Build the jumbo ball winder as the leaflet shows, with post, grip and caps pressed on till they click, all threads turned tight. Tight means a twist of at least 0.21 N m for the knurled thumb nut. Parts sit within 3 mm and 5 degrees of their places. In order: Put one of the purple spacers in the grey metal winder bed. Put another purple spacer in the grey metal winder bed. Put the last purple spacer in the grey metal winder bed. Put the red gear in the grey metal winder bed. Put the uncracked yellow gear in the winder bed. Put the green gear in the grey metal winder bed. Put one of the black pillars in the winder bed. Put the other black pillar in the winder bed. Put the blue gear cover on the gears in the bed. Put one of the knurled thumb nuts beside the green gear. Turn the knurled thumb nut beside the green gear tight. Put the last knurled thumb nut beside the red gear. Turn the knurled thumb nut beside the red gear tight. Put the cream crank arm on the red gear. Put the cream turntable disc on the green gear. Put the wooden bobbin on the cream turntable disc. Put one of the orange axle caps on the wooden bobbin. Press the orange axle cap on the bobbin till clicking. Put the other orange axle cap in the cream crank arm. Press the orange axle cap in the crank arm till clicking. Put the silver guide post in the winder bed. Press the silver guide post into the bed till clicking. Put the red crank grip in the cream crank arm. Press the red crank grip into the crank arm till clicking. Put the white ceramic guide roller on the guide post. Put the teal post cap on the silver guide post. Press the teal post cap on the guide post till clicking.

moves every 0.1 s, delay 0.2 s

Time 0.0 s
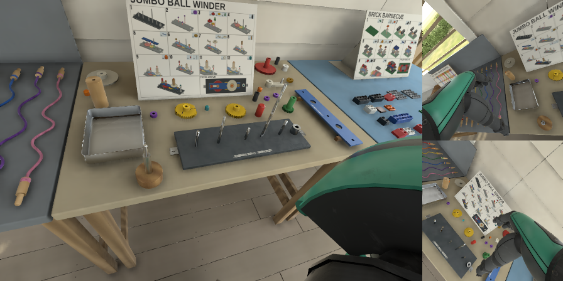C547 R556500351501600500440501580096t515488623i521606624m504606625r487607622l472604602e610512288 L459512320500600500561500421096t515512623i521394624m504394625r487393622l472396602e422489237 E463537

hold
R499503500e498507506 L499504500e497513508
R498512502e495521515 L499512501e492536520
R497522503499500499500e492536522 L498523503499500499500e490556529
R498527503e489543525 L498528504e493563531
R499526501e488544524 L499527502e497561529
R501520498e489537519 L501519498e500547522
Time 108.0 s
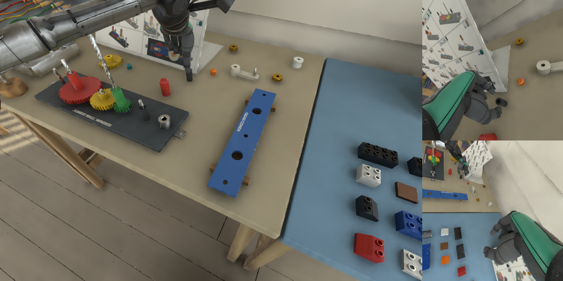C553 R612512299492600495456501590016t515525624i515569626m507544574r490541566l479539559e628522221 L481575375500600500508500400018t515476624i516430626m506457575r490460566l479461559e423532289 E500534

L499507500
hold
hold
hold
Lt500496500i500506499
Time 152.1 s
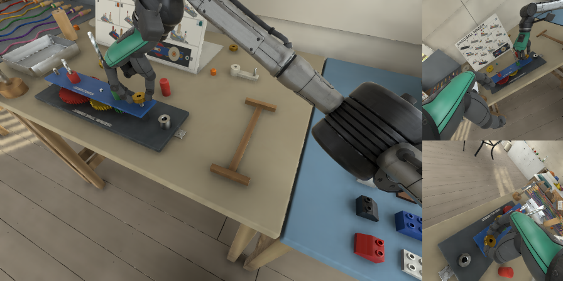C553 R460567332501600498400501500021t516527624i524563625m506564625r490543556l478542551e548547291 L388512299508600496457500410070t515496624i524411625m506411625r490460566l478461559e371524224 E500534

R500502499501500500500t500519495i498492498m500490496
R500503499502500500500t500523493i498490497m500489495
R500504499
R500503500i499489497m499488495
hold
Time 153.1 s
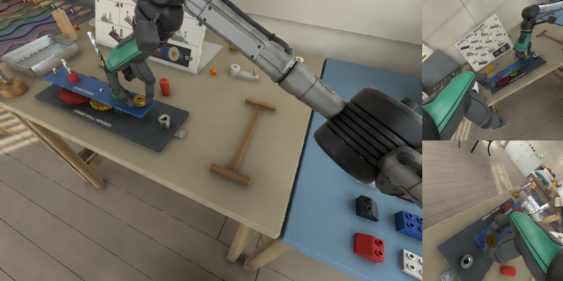C553 R460569332501600499401501512020t515527624i524562625m506563625r490543556l478542551e550549291 L388512299508600496457500410070t515496624i524411625m506411625r490460566l478460559e371524224 E500534

R500500500501560500500
R500499500501556501500t502518495i498494498m500492497
R500499500501537501500t501506499i500498499m500497499
R500499500500516500500t500499500i501500500m500500499
Rt500499500i500501500m500501500
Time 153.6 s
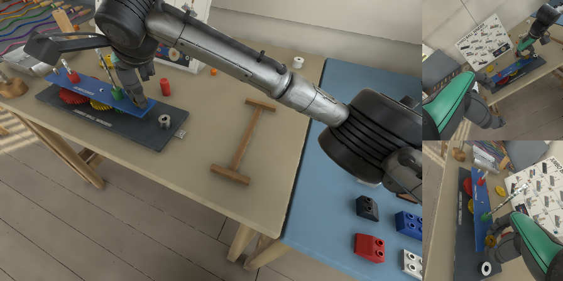C553 R460569332500600500456500590020t514527624i524562625m506564625r490543556l478542551e550549291 L388512299509600496457500410070t515496624i524411625m506411625r490460566l478460559e371524224 E500534

Rt500498500i500502500m500501500
Rt501498500i500503500m500502500
Rt501495500i500507500m500506500r500499502l500499501
Rt501495500i499508500m500507500r500497503l501497503
Rt500497500m500505500r500498506l501497504
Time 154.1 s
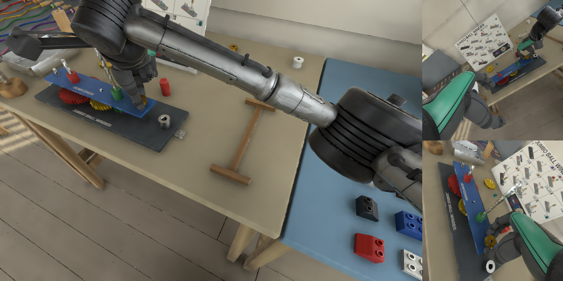C553 R460568332500600500469500595026t514524625i525565625m506566625r490543556l478542551e547548291 L388512299508600496457500410070t515496624i524411625m506411625r490460566l478461559e371524224 E500534

Rr500499504l501499505
Rr500500503l501500503
R501500500500505500500r500500502l500500502
R500500500500509500500t500501500r500500502l500500502e497492502
R499499505500508500500r500500502
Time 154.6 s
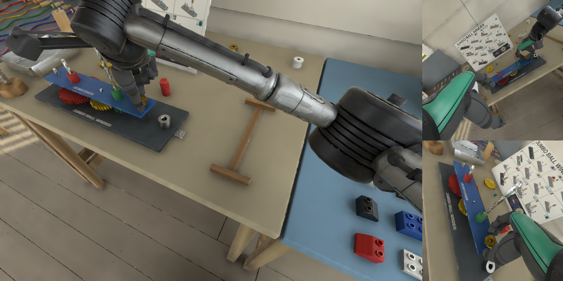C553 R460568332500600500469500595037t515520625i524572625m506573625r490540562l479539556e547548291 L388512299508600496457500410070t515496624i524411625m506411625r490460566l478461559e371524224 E500534

R497498509t500499500i500501500m500501500r500500502l500500502e497486502
R493498509t500499500r500500502e494487501
R489499506t501499500i500502500m500502500r500500502e491486501
R488500508t501503499l501500501e490486501 L500500500499500500500
R490500512i500502500e492483501
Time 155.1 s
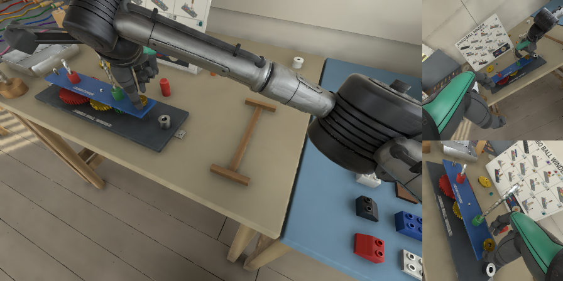C553 R459569335500600500478500597042t514516625i524573625m506573625r490540565l478539559e545543291 L388512299508600496457500410070t515496624i524411625m506411625r490460566l478461559e371524224 E500534

R495499516t502507499i500501500m500501500e496482502
R500499517t500509499e500484502
R507499516t498509499e506485502
R512499512t496508499e511487502 L501499500
R517499506t494504500e516492503
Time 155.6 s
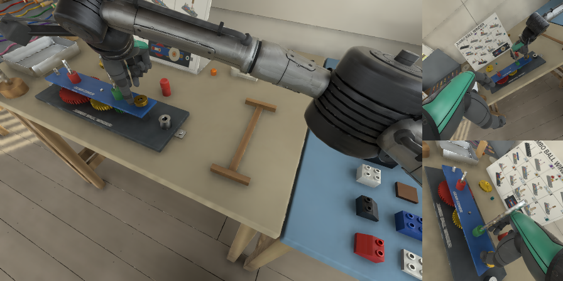C553 R454568340500600499477501597045t519515624i524575625m507575625r490540566l479539560e541535292 L388512299509599495457499410070t515496624i524411625m506411625r490460566l478461559e372524224 E500534

R518500499t493500500
R514500493t496497501
R509500489t497494501
R504500485t498492501
R499500485t501492501
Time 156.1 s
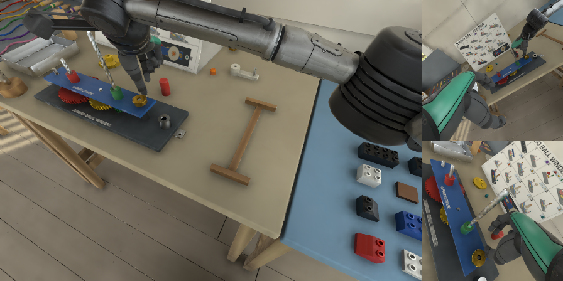C553 R461568342500600500478500597034t514526623i524575625m507575625r490540566l479539560e548532293 L388512299508599495457499410070t515496624i524411625m506411625r490460566l478461559e371524224 E500534

R493500486t503490501
R489500489t505491501
R485500494t506494501
R484500499t508498501
R486500506t508502501e486493498
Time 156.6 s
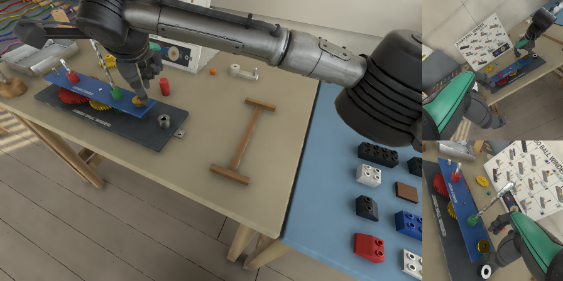C553 R460568336500600500477500597045t509515624i524575625m507575625r490540566l479539560e549533293 L388512299508600495457499410070t515496624i524411625m506411625r490460566l478460559e371524224 E500534

R489500510t506506500e488490498
R495499514t503506500e492490499
R501499515t500508499e497492500
R506499514t498506499e505490500
R511499511t495506499e509488501
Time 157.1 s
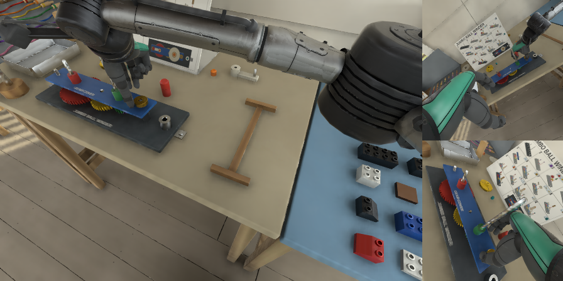C553 R454569339500600499477501597046t519514625i524575625m507575625r490540566l479539560e543530293 L388512299509600495457499410070t515496624i524411625m506411625r490460566l478461559e372524224 E500534

R515499506t493505500e515492501
R518500500t491502500
R515500493t491498500
R511501488t493495500
R505500485t495491501
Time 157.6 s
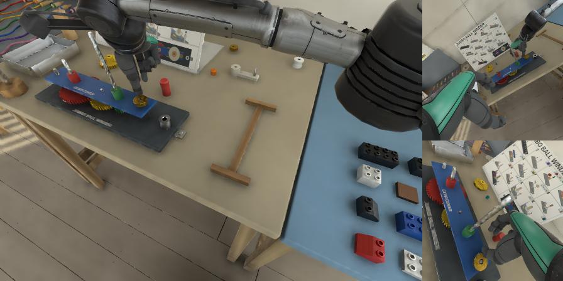C553 R459568343500600500477500597035t519525624i524575625m507575625r490540566l479539560e547526293 L388512299509599495457499410070t515496624i524411625m506411625r490460566l478461559e372524224 E500534

R499500484t498490501
R493500486t501492501
R489500489t503493501
R485500493t506495501
R484499499t508499501
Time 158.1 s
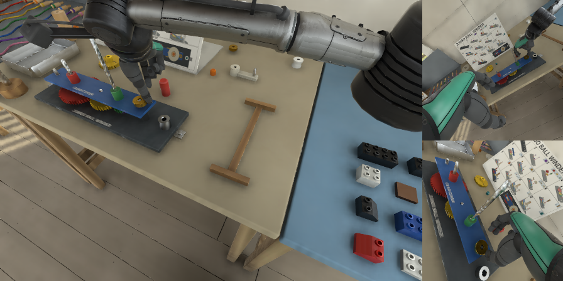C553 R461569337500600500477500597041t508519624i524575625m507575625r490540566l479539560e550526293 L388512299508600495457499410070t515496624i524411625m506411625r490460566l478460559e371524224 E500534

R486500505t510502501
R490500511t509506500
R495500515t506508500
R499499515t502511499
R506499514t499511499
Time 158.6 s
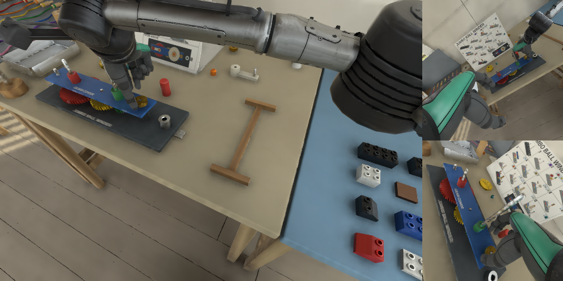C553 R455569337500600499477501597051t517509625i524575625m507575625r490540566l479539560e544527293 L388512299508600495457499410070t515496624i524411625m506411625r490460566l478461559e371524224 E500534

R511500512t496510499e509497501
R516500507t494507499
R518500501t492503500
R514499493t494499500
R510500488t495496500
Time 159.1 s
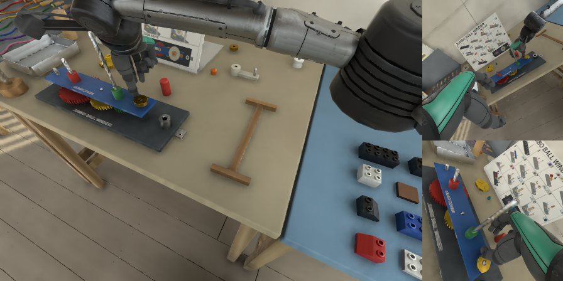C553 R458569343500600499477501597037t520524624i524575625m507575625r490540566l479539560e545526293 L388512299509599495457499410070t515496624i524411625m506411625r490460566l478461559e372524224 E500534

R504500485t496492501
R499500484t498490501
R493500486t501489502
R488500488t503488502
R484500493t506490502
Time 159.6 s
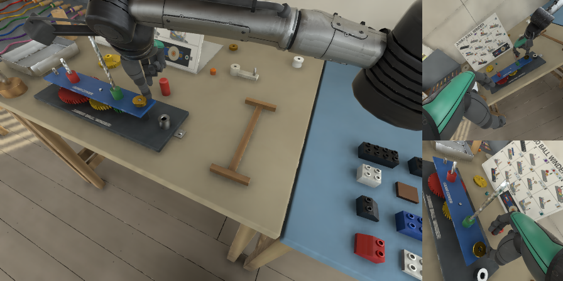C553 R462568338500600500477500597035t510526623i524575625m507575625r490540566l479539560e551526293 L388512299508600495457499410070t515496624i524411625m506411625r490460566l478461559e371524224 E500534

R484501497t509495501
R489501500t510500500
Rt508504500
Rt503506500
Rt499505500
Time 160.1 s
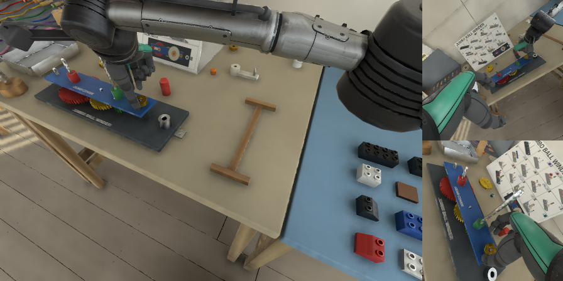C553 R456569335500600499477501597049t515511625i524575625m507575625r490540566l479539560e546526293 L388512299508600495457499410070t515496624i524411625m506411625r490460566l478461559e372524224 E500534

R500499500t497505500
R498499503t497505499
R495499508t497506499
R495500512t497507499
R498500515t497509499
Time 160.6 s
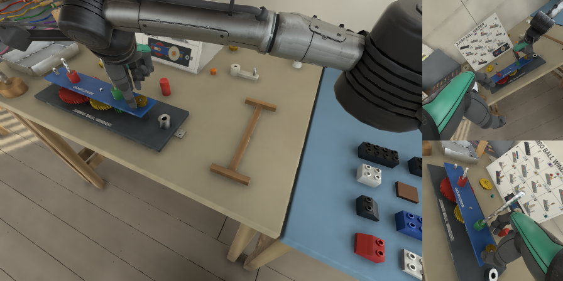C553 R456569335500600499477501597046t517514625i524575625m507575625r490540566l479539560e545526293 L388512299508600495457499410070t515496624i524411625m506411625r490460566l478461559e371524224 E500534

R504500516t496510499
R510500514t495509499
R515500509t493506499e512498501
R517500503t492502500e515497502
R515499496t497497501
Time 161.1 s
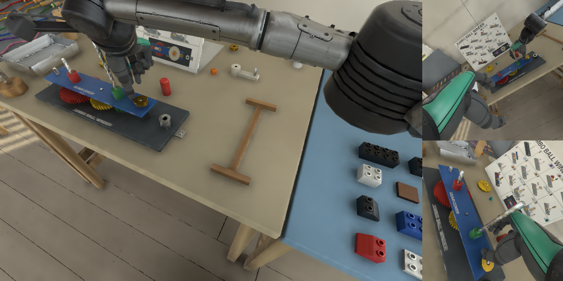C553 R455569341500600499477501597038t519522624i524575625m507575625r490540566l479539560e543527292 L388512299509599495457499410070t515496624i524411625m506411625r490460566l478460559e372524224 E500534

R511500491t501495501
R506499488t503494501
R501500485
R496500485t504492501
R490500486t505491501
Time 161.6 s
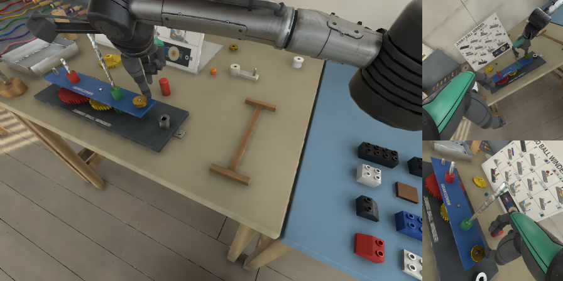C553 R462569341500600500477500597036t512524624i524575625m507575625r490540566l479539560e550526293 L388512299509599495457499410070t515496624i524411625m506411625r490460566l478461559e371524224 E500534

R485500490t507492501
R483501495t509495500
R485501502t509500500
R488501509t507504500
R493500512t503505500
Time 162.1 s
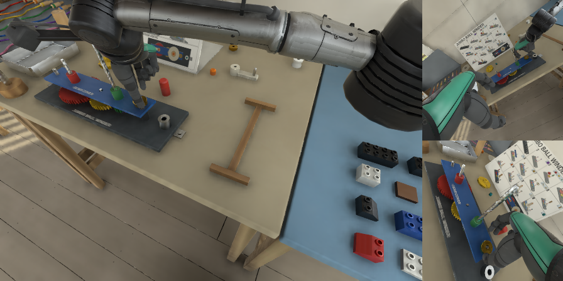C553 R458569335500600500477500597049t513511625i524575625m507575625r490540566l479539560e548526293 L388512299508600495457499410070t515496624i524411625m506411625r490460566l478461559e371524224 E500534

R498500514t500506500
R503499513t498505500
R508499512t496505500
R513500508t494504499
R517500504e515498502
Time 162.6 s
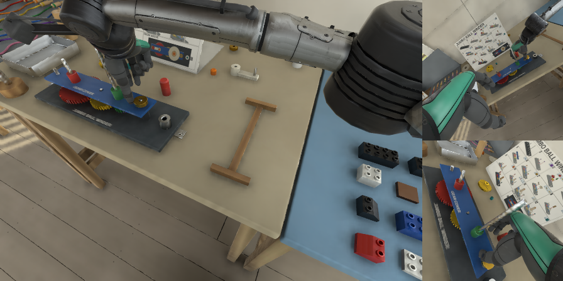C553 R455569340500600499477501597044t522516625i524575625m507575625r490540566l479539560e543527292 L388512299508600495457499410070t515496624i524411625m506411625r490460566l478460559e372524224 E500534

R517500498t490500500e519497501
R514500491t489496500
R508500485t490493501
R502500483t493490501
R496500484t498490501
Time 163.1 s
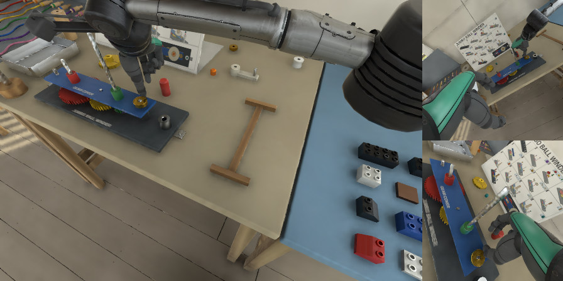C553 R461569342500600500478500597033t517527623i524575625m507575625r490540566l479539560e549526293 L388512299509599495457499410070t515496624i524411625m506411625r490460566l478461559e371524224 E500534

R491501487t502490501
R487501491t505492501
R485501496t508494502
R485501501t510498502
R488501507t510503501
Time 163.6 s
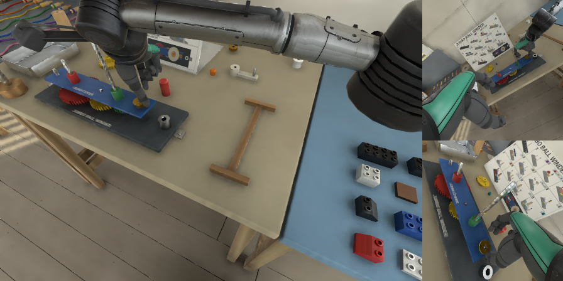C553 R459569336500600500477500597045t506515623i524575625m507575625r490540566l479539560e549526293 L388512299508600495457499410070t515496624i524411625m506411625r490460566l478460559e371524224 E500534

R492500512t508507500
R497500515t504509500
R503499515t500510499
R509500513t497510499
R514500508t495506499
